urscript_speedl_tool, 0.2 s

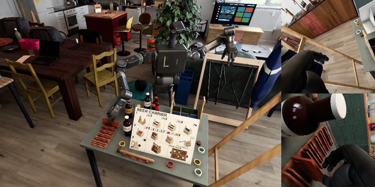R -208 883 904, -46 84 29, -32 14 -94, 13, tips 15 33 124, 24 61 125, 6 61 125, -10 40 66, -22 39 60. L 667 533 1179, 0 100 0, -6 0 100, 96, tips 15 12 123, 24 -105 124, 6 -106 125, -10 -40 66, -21 -39 60. Base. Camera 993, 1 59 81, 100 -1 0

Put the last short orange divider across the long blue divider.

speedl(in_tool([0.005, -0.001, -0.003, 0.00, 0.00, 0.00]), a=5) # right
rq_move(221) # right
set_thumb([0.000, 0.000, 0.000]) # right
set_index([0.000, 0.000, 0.000]) # right
set_middle([0.000, 0.000, 0.000]) # right
set_ring([0.000, 0.000, 0.000]) # right
set_little([0.000, 0.000, 0.000]) # right
speedl(in_tool([0.000, 0.000, 0.000, 0.00, 0.00, 0.00]), a=5) # left
rq_move(0) # left
set_thumb([0.000, 0.000, 0.000]) # left
set_index([0.000, 0.000, 0.000]) # left
set_middle([0.000, 0.000, 0.000]) # left
set_ring([0.000, 0.000, 0.000]) # left
set_little([0.000, 0.000, 0.000]) # left
set_base([0.000, 0.000, 0.00])
